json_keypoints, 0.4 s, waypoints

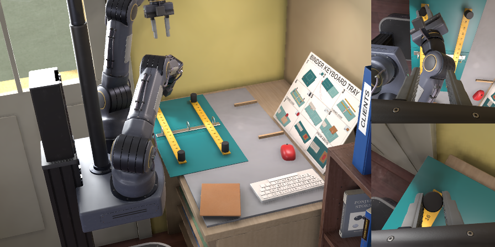R 254 428 66, -30 42 -86, 82 58 0, 27. L 301 396 371, 0 -24 -97, 100 1 0, 39. Base. Camera -74 -1531 1111, 19 84 -51, 96 -26 -6
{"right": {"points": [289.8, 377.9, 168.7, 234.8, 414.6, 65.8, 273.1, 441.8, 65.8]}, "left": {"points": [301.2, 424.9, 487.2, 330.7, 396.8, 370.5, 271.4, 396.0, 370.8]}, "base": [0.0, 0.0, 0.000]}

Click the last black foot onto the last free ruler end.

{"right": {"points": [290.4, 377.6, 167.4, 246.4, 422.3, 64.6, 262.9, 433.9, 64.6]}, "left": {"points": [301.4, 425.3, 487.1, 330.8, 395.7, 370.7, 271.5, 395.5, 370.9]}, "base": [0.2, -0.1, 0.000]}
